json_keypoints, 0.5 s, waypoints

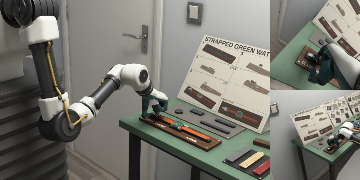R 406 -297 29, 3 0 -100, 100 -9 2, 17, tips 17 24 106, 17 69 106, 7 44 74, -10 40 66, -22 39 60. Base. Camera -595 -1066 631, 71 61 -37, 66 -75 2
{"arm": {"points": [402.8, -296.8, 149.4, 387.5, -294.8, 29.0, 424.1, -298.3, 29.9], "thumb": [17.0, 24.4, 106.4], "index": [17.2, 68.7, 106.2], "middle": [6.5, 43.7, 74.0], "ring": [-9.7, 40.1, 66.1], "little": [-21.6, 38.9, 59.8]}, "base": [0.0, 0.0, 0.000]}

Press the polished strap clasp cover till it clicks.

{"arm": {"points": [399.6, -296.8, 148.1, 380.5, -294.7, 28.1, 418.4, -298.2, 28.0], "thumb": [16.7, 23.7, 106.6], "index": [16.3, 71.7, 110.4], "middle": [6.5, 43.7, 74.1], "ring": [-9.7, 40.9, 66.0], "little": [-21.1, 38.9, 59.1]}, "base": [-0.1, 0.9, 0.000]}
